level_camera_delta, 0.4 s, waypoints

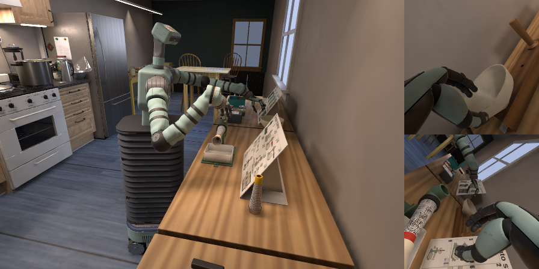R 129 334 1054, 30 93 20, 42 -32 85, 35, tips 12 15 104, 20 64 106, 6 63 105. L 408 427 1526, 31 92 -24, -74 39 55, 37, tips 12 -14 104, 20 -64 105, 5 -64 105. Base. Camera 598, 1 37 93, 100 -2 0

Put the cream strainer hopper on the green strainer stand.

R492497500500500499501t500499500i500500500m500500500 L494495500500500499499t500501500i500500500m499499500 B516498491
